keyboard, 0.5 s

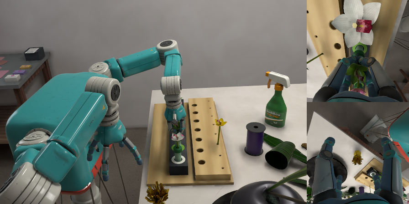R -151 559 715, 0 100 0, 20 0 98, 126, tips 0 -73 123, 72 0 123, 0 72 123, -72 0 123. L 43 731 1085, 7 100 2, -74 6 -67, 0, tips 0 5 123, 5 0 124, 0 -7 124, -8 0 123. Base. Camera 869, -4 47 88, 100 7 0

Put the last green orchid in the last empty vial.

L> f2 thumb 0 7 4 index 11 0 8 middle 2 -12 8 ring -8 -1 5
